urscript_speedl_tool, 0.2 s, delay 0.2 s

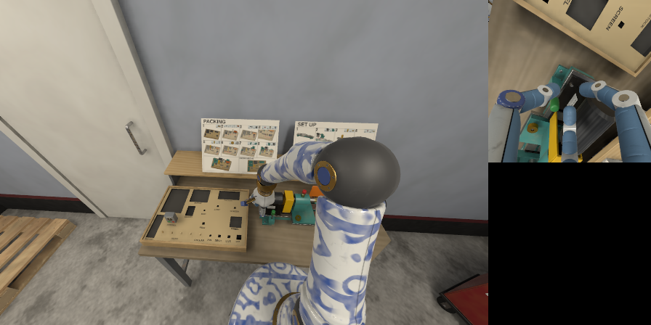R 79 641 412, -1 99 15, 6 -15 99, 29, tips 0 -23 147, 20 11 147, -20 11 146. Base. Head 4 42. Camera 811, 0 67 74, 100 0 0

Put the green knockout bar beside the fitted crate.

speedl(in_tool([-0.054, -0.002, 0.044, -0.02, 0.00, 0.00]), a=5)
rq_move(201)
set_thumb([0.000, 0.000, 0.000])
set_index([0.000, 0.000, 0.000])
set_middle([0.000, 0.000, 0.000])
set_base([0.000, 0.000, 0.00])
set_head([0.00, 0.00])
